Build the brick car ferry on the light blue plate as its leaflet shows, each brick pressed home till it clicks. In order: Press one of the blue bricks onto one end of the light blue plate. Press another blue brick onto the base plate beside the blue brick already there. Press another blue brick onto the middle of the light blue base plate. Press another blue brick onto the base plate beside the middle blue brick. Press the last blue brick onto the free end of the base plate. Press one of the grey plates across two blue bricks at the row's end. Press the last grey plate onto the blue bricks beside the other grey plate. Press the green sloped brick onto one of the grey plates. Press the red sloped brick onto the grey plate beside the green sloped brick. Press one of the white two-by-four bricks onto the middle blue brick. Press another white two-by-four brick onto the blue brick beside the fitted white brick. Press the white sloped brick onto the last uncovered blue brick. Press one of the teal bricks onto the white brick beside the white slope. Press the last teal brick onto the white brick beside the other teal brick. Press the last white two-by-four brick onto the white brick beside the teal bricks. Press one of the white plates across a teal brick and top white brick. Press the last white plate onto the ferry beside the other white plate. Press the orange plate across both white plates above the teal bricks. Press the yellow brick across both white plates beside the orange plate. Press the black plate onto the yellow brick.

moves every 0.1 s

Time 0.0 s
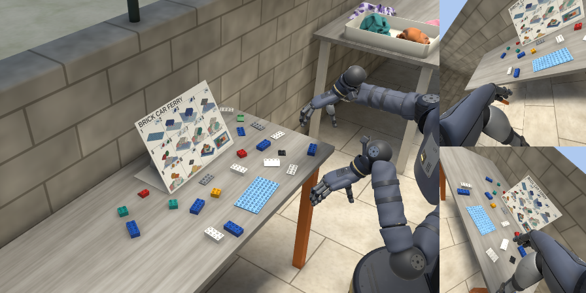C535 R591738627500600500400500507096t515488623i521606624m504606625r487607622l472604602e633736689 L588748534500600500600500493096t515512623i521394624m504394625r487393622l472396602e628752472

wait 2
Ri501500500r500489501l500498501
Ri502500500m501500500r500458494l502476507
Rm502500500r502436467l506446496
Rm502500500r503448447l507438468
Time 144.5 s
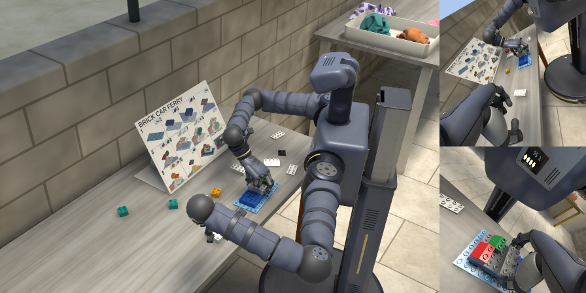C535 R535784592499600500586501448057t515510624i524582625m507582625r490543556l478541551e533740677 L494754502500600500491500400015t517474607i517432608m506456574r490460566l479461560e557728449

R500513501t503544488m499478495
Rt504546487i498478496m499478494
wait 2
R500506500t502525496i499489499m500489498
R500501500500500500500t500501500i500500501m500500501
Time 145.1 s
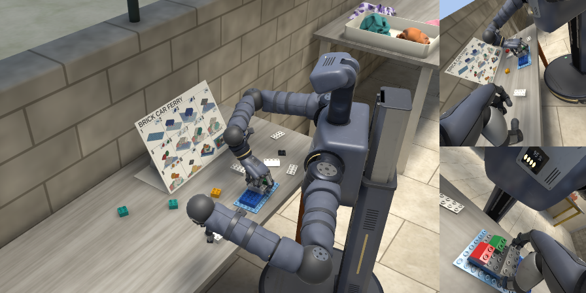C535 R535784592499600500586501448058t515509624i523582625m506582624r490543556l478541551e533741677 L494755502500600500491500400015t517474607i517432608m506456574r490460566l479461560e557728449

R500500500t500499500i500502500m500502500
R500499500t500498500i500503500m500503500
R500491500t500497500i500503500m500503500
R499481502t500493499i500507500m500507500r500499502l500499501
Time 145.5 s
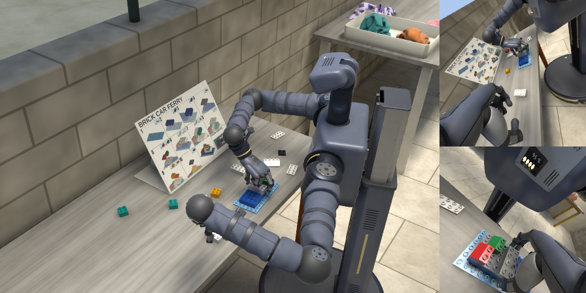C535 R535783592499600500586501448063t515506624i524584625m506584625r490543556l478541551e533740677 L493755502500600500491500400015t517474607i517432608m506456574r490460566l479461560e557728449

R495475510t500490499i500511500m500511500r500496503l501497503
R490475521500501500500t500493500i500508500m500508500r500499505l500498505
R483483535t500497501r500499503e513489524
R478491546500501499500t500501501r499501505l500500502e518493529
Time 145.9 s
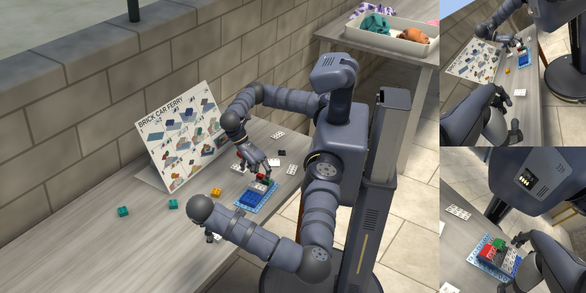C535 R530773601498600500585501447083t515497624i524595625m506594625r490541560l478539555e536735683 L493754501500600501491501400015t517474607i517432608m506456574r490460566l479461560e557728449

R476497549500502499500r500499505l500501503e520497529
R477502547r500499505e517500522
R481506539501501499500e515502518
R485509530l501500501
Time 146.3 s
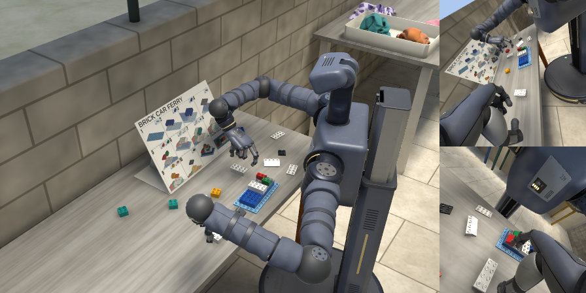C535 R521773622500600499584500445081t515499624i524595625m506594625r490540566l478540558e544735694 L493754502500600500491500400015t517474607i517432608m506456574r490460566l479461560e557728449

R491511519
R496511509
R498507503l500499501
hold
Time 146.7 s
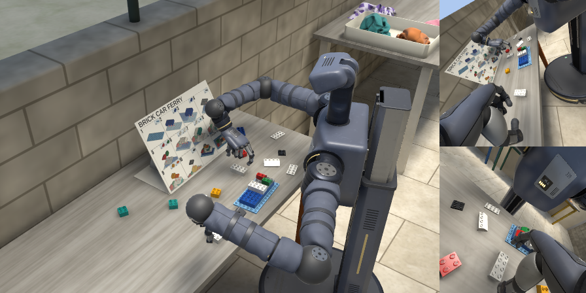C535 R518777627500600500584500445081t515499624i524595625m506594625r490540566l479539559e546737696 L493754502500600500491500400015t517474607i517432608m506456574r490460566l479461560e557728449

hold
R501500500
R501501500
R501508500
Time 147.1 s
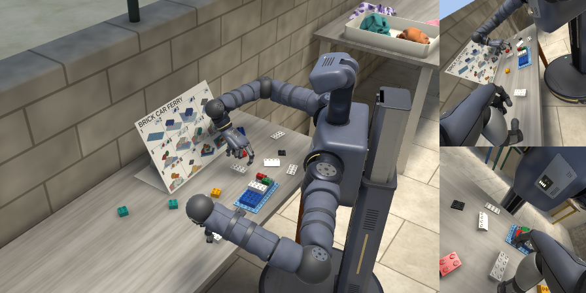C535 R518777627500600500584500445081t515499624i524595625m506594625r490540566l478539559e546737695 L493754502500600500491500400015t517474607i517432608m506456574r490460566l479461560e557728449

R501517500
R500523500499501500500
R500525499
R500520500500500501500
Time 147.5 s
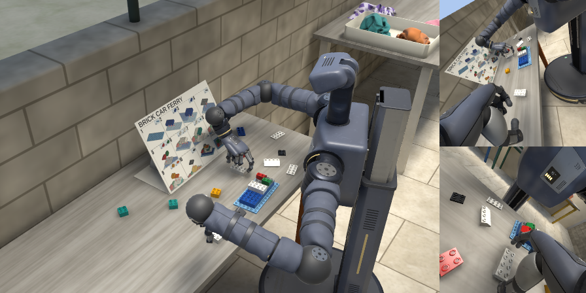C535 R518786627500600500583499445081t515499624i524595625m506594625r490540566l478539559e547742696 L493755502500600500491500400015t517474607i517432608m506456574r490460566l479461560e557728449

R500513500
R500506500
hold
hold
Rt500504500i500495500m500495500
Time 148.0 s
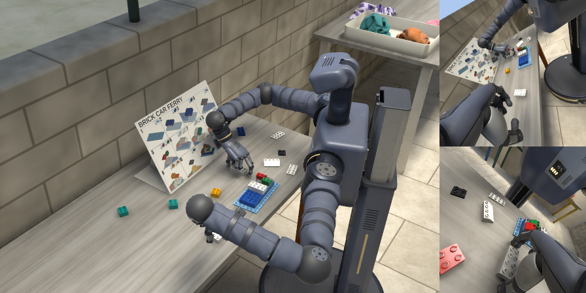C535 R518790627499600500583500445081t515499624i524595625m506594625r490540566l478539559e547743695 L493755502500600500491500400015t517474607i517432608m506456574r490460566l479461560e557728449

R500500500500500499500t500512500i500487500m500487500
Re498496499
Rt500511500i500488500m500488500
R500498500t500498500i500499500m500500501
